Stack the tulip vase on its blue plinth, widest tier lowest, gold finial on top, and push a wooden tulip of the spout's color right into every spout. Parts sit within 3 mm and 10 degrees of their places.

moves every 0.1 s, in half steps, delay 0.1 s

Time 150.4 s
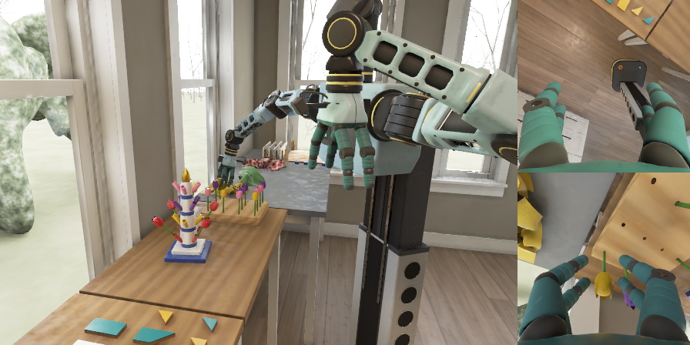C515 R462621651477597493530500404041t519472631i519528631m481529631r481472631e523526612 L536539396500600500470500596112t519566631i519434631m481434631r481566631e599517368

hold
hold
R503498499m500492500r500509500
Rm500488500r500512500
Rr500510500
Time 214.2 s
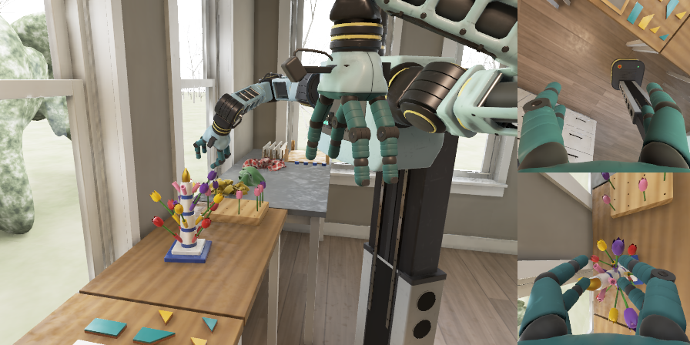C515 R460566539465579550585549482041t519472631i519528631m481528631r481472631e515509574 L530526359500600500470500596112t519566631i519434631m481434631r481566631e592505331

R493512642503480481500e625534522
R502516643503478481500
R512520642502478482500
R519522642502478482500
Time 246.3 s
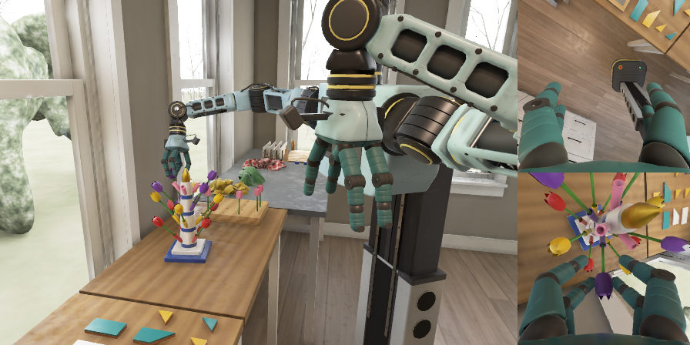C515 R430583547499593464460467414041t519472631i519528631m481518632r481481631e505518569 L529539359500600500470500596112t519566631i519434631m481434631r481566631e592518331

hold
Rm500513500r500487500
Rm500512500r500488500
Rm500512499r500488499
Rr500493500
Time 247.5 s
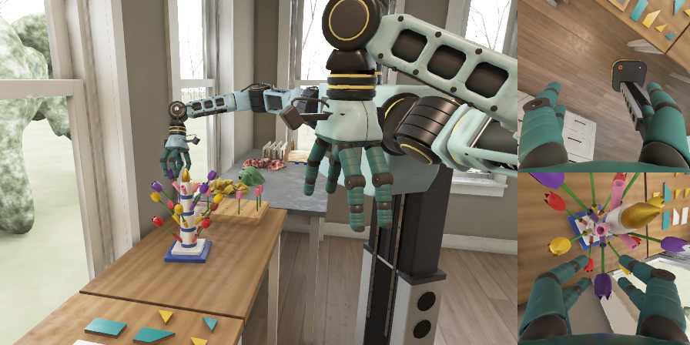C515 R430583547499593464460467414041t519472631i519528631m481529631r481471631e505518569 L529539359500600500470500596112t519566631i519434631m481434631r481566631e592518331

R504448519
R507438526
R523448538501500498500
R542466550504500498500
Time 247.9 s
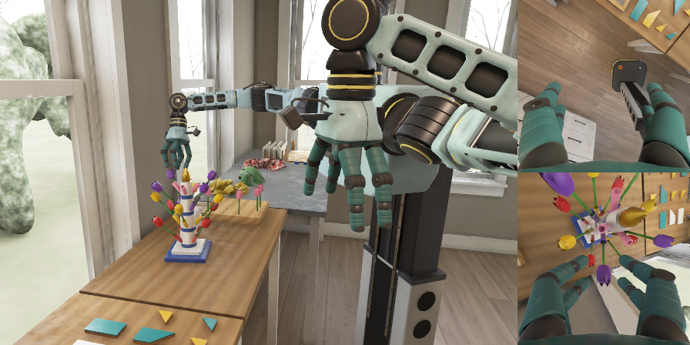C515 R430575551499593464460467414041t519472631i519528631m481529631r481471631e507517570 L529539359500600500470500596112t519566631i519434631m481434631r481566631e592518331

R570494565508500495500
R591514577513502494500
R603532584514502492500
R606542583517504492500
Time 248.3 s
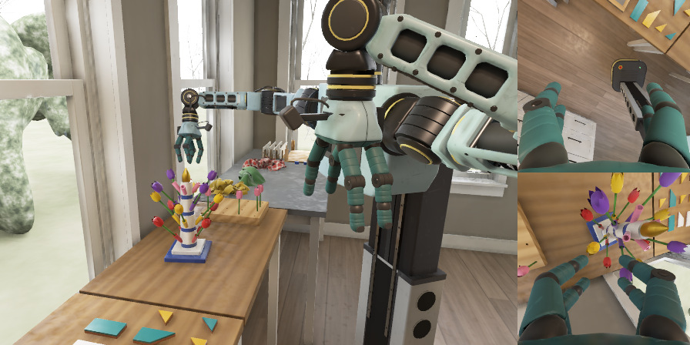C515 R441574562501595469459471413040t519472631i519528631m481529631r481471631e516522575 L529539359500600500470500596112t519566631i519434631m481434631r481566631e592518331

R607548582518502490500
R606552579518502490500
R605556578518502490500
R603560577518504490500
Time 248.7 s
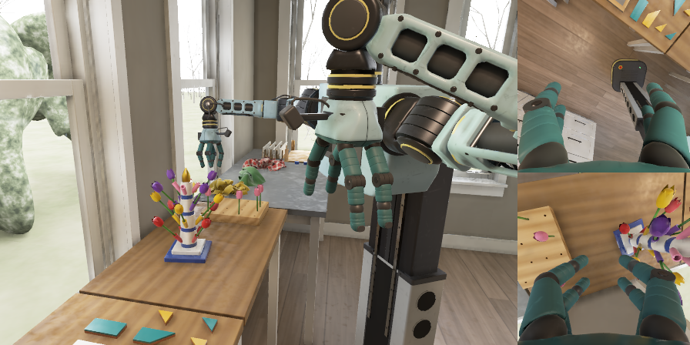C515 R459582577504597478457482412041t519472631i519528631m481529631r481471631e531529578 L529539359500600500470500596112t519566631i519434631m481434631r481566631e592518331

R602564574520504491500e577524499
R601570573519502493500
R595578567519502493500
R585588561516502494500
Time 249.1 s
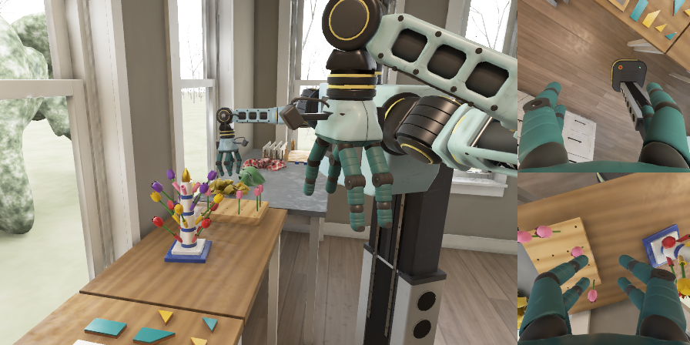C515 R476594590508599488454493411041t519472631i519528631m481529631r481471631e544534579 L530539359500600500470500596112t519566631i519434631m481434631r481566631e592518331

R562594544e529512495
R538594526507500497500e510518495
R517586511
R507572504
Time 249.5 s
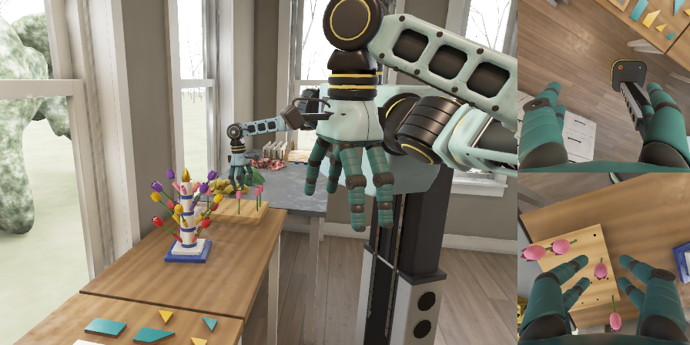C515 R486610597511599494453499412041t519472631i519528631m481529631r481471631e551536578 L530539359500600500470500596112t519566631i519434631m481434631r481566631e592518331

R502552501
R503532499
R501516498
hold
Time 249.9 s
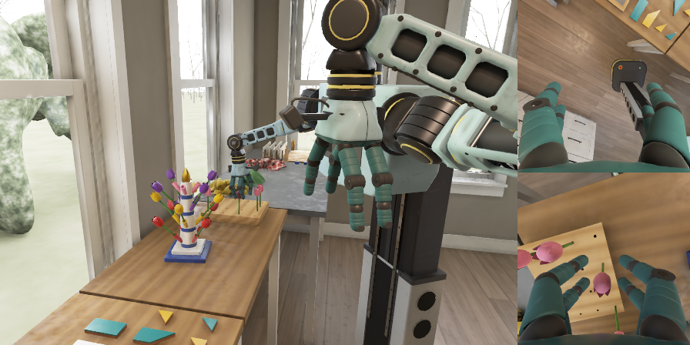C515 R487619598511599494454500411041t519472631i519528631m481529631r481471631e548537578 L529539359500600500470500596112t519566631i519434631m481434631r481566631e592518331

hold
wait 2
R503498502500502500500
R504498505
hold
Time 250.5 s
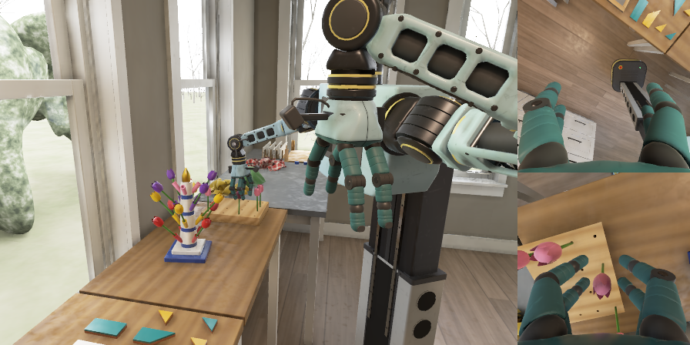C515 R487619598511599494453500412041t519472631i519528631m481529631r481471631e548537578 L530539359500600500470500596112t519566631i519434631m481434631r481566631e592518331

hold
hold
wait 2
Rm500488500r500512500
hold
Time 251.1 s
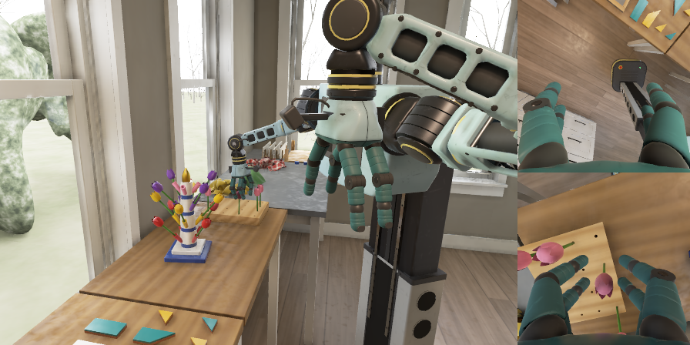C515 R487619598511599494453500412041t519472631i519528631m481528631r481471631e548537578 L530539359500600500470500596112t519566631i519434631m481434631r481566631e592518331

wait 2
Rm500494500r500506500
R503500499m500492499r500508499
Rm500490498r500511498
Rm500488497r500513497
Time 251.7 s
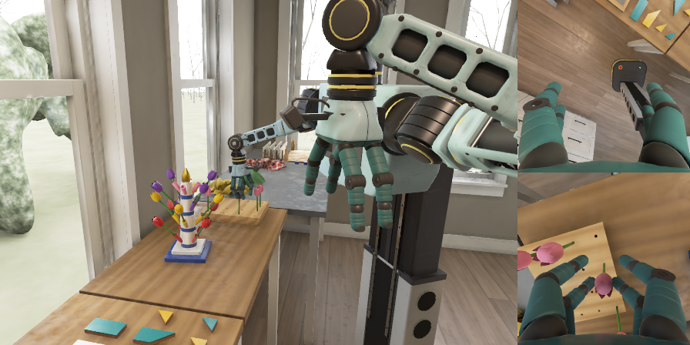C515 R487619598511599494453500412041t519472631i519528631m481519632r481481632e548537578 L530539359500600500470500596112t519566631i519434631m481434631r481566631e592518331

Rm500486495r500514495
Rm500485494r500515494
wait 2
R500486500
R500466500
R501432498e523496498
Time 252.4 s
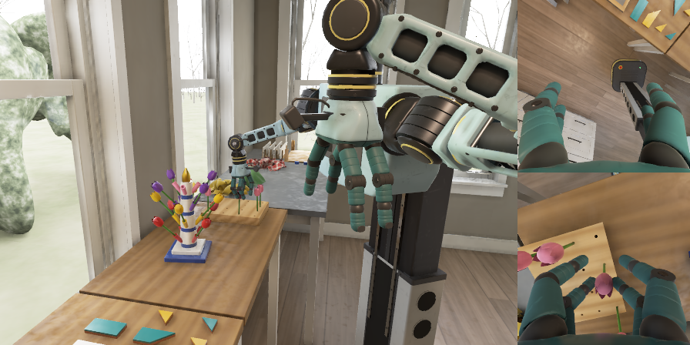C515 R487619598511599494453500412041t519472631i519528631m481519632r481482632e548537578 L530539359500600500470500596112t519566631i519434631m481434631r481566631e592518331

R500406496499500502500
R492390483492500502500
R479386466481498500500
R461394445469496500500e471492505
